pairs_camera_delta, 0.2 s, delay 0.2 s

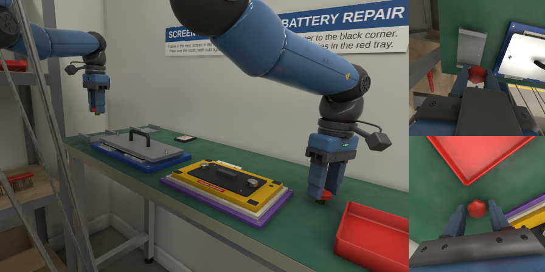R 256 116 488, -7 97 23, -89 5 -46, 48. L -387 -96 817, -6 97 23, 78 19 -59, 34. Base. Camera 244, 6 -97 -24

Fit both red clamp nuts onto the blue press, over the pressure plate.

R: position x=-1 y=+10 z=+2 rotation rx=+0.2 ry=+0.0 rz=+0.0 | L: position x=+0 y=+0 z=+0 grip=-34 | base forward=+0 left=+0 turn_left=+0.0
